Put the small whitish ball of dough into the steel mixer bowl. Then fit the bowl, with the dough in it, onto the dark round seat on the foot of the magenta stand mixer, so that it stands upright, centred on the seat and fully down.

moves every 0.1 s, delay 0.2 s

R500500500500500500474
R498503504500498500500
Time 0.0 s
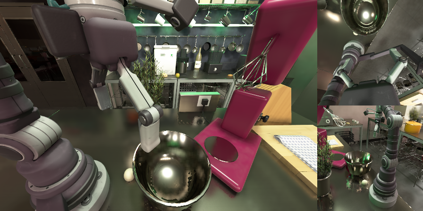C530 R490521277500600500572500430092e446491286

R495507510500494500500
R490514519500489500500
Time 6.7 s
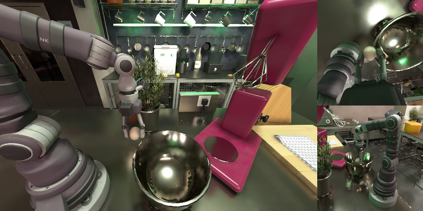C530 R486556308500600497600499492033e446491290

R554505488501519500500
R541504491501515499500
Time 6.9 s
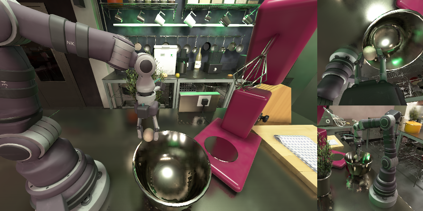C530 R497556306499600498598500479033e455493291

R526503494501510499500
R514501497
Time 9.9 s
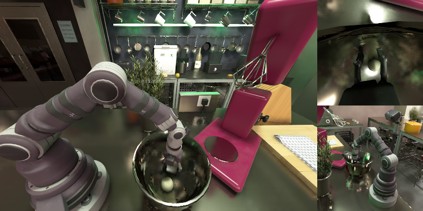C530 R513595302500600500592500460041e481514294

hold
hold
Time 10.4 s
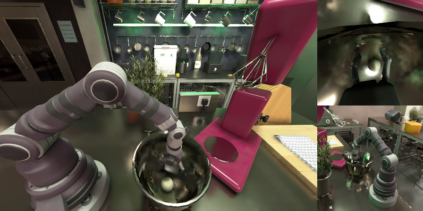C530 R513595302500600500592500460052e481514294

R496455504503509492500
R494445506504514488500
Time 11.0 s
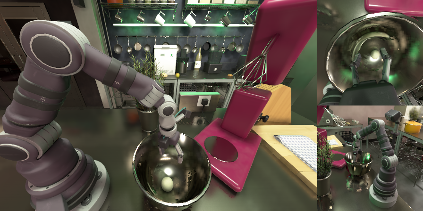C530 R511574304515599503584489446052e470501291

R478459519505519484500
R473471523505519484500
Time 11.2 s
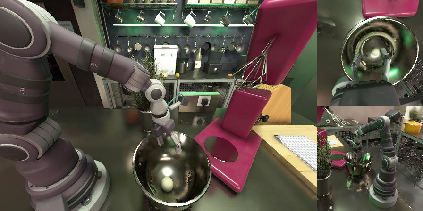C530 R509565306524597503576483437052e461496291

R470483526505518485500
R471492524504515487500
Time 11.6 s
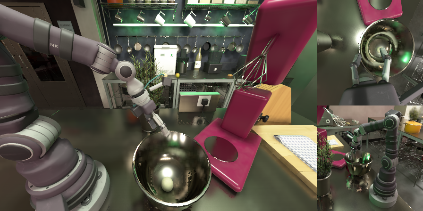C530 R501556313542591501558475422052e446491291

hold
hold
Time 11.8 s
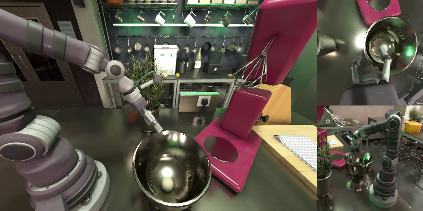C530 R497555316547589500551473419052e443491291

hold
hold
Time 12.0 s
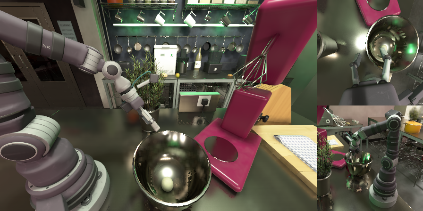C530 R496555317548588499549472417052e442491291

R502511501500500500490
R504521501
R506532501500500501500
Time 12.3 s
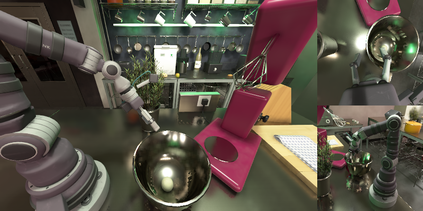C530 R495555317548588499549472417052e442491291

R507536500
R507533500
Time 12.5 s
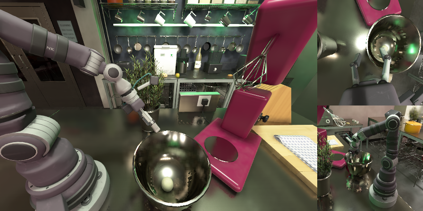C530 R496558317548588499549472417049e444491292

R506527500
R503516500
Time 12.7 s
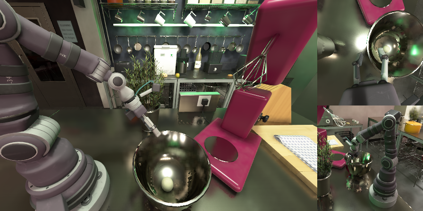C530 R497564318548588499549473417042e449492294

R502508500
hold
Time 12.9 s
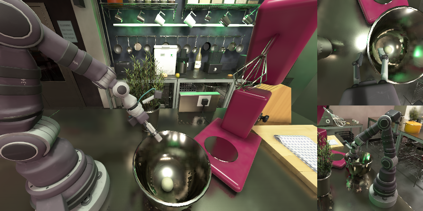C530 R498569318547588499549473417042e453493295

hold
hold
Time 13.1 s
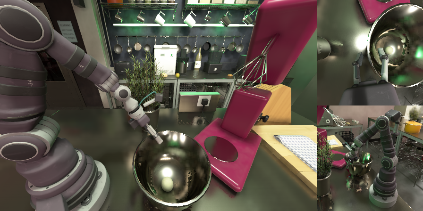C530 R499571318547588499549473417042e455494296

R500500500500500500460
R500500500500500500460
R500500500500500500460
hold
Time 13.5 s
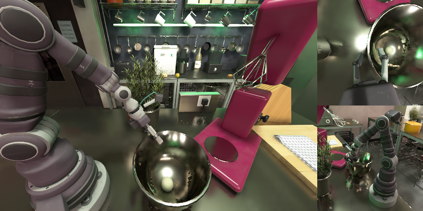C530 R499571318547588499549473417042e455494296

R499500500500500500463
hold
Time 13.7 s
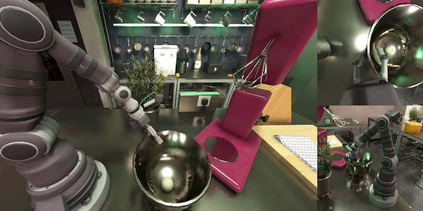C530 R499571318547588499549473417037e455494296

hold
R500500500
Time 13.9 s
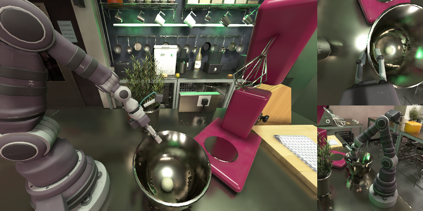C530 R499571318547588499549473417022e455494296

hold
hold
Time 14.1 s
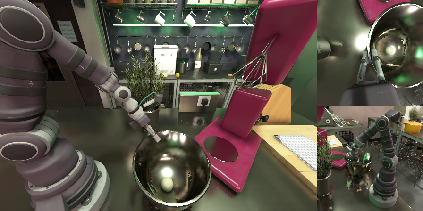C530 R499571318547588499549473417008e455494296

R501498500
R501492500
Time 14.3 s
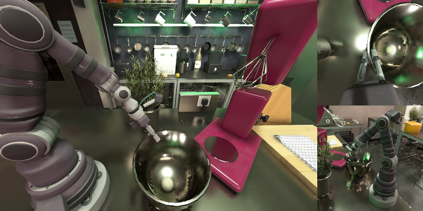C530 R499571318547588500549474417007e455494296

R501484500
R500474499
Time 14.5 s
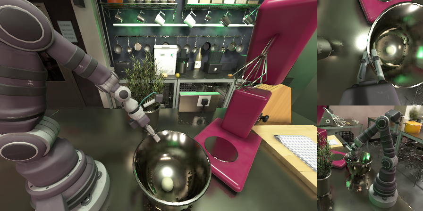C530 R499571318547588500549474417007e455494296

R500468500
R499463500
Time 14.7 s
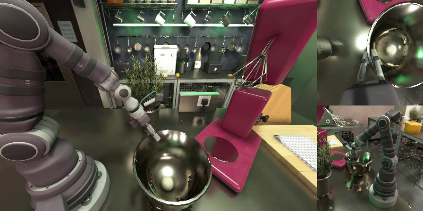C530 R499570318546589500549474417007e454493295

R500464500
R500470500
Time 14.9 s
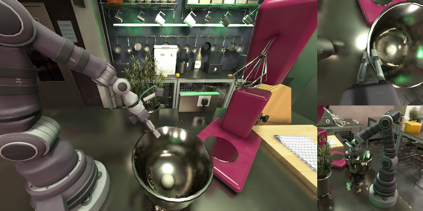C530 R499564318546589500549474417007e450492294

R500479499
R500488500
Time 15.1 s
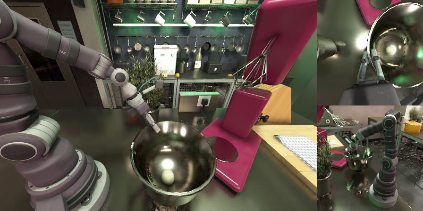C530 R499558318546589500549474417007e446491292

hold
R500497500
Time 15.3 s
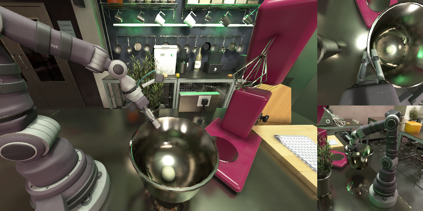C530 R499554318546589500549474417007e444491291

hold
hold
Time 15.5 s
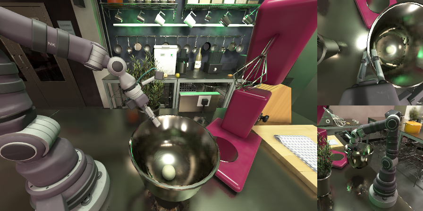C530 R499553318547588500549474417007e443491291

hold
R507499501499497499500
R515499504499493499500
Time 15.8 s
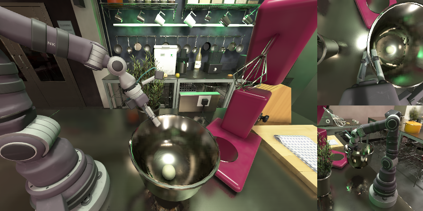C530 R499553318547588500549474417007e443491291

R527500507498488499500
R536500510498484499500
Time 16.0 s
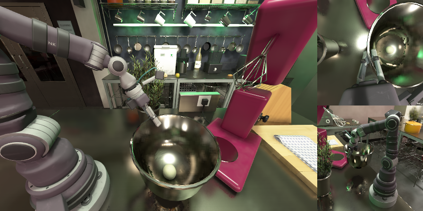C530 R500553318547588502551475418007e444491291

R544500512498480499500
R548500513498478499500e541513503
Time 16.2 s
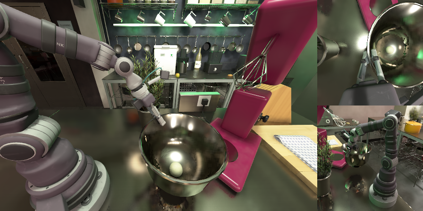C530 R504553319546589505557475422007e446491292

R549500513498478498500
R550501513499478498500
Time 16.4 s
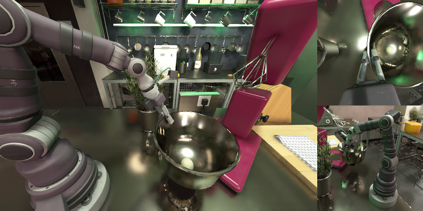C530 R511554321545589510566475429007e452492293

R550502514499478498500
R550502513499478498500
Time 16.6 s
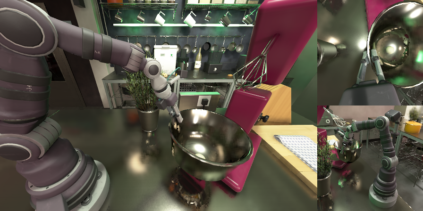C530 R520554324543589516575475438007e459495293

R546502512499479497500
R540502510499482497500
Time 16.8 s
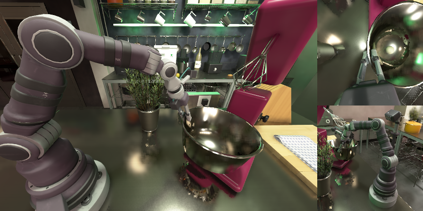C530 R528555326540589522582476448007e467499294

R530502508499486497500
R520501506499491498500
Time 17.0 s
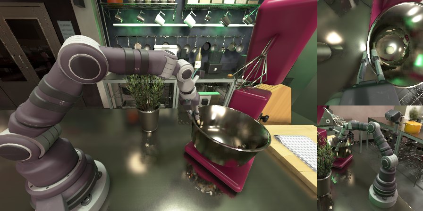C530 R535556328537589527588476458007e474505295

R511500504499495498500
hold
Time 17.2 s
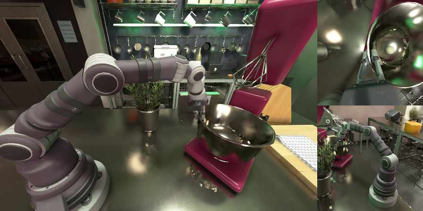C530 R540556329535589529591476465007e478511297

hold
R501498500499500498500
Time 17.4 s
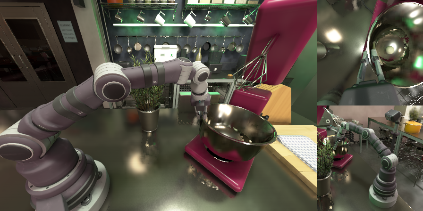C530 R542557329534589530591476468007e481515298

R501498500
hold
R502501501
R502505503
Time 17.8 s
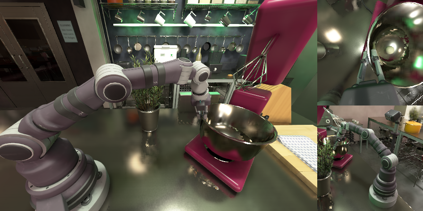C530 R542556329535589530591475468007e481515299

R502508503
R502508503
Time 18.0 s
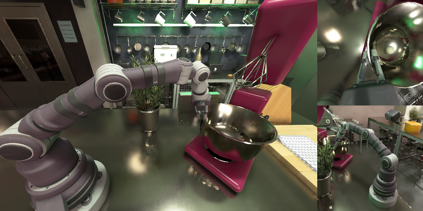C530 R542557329535589530591475468007e481516299

R502506501
hold
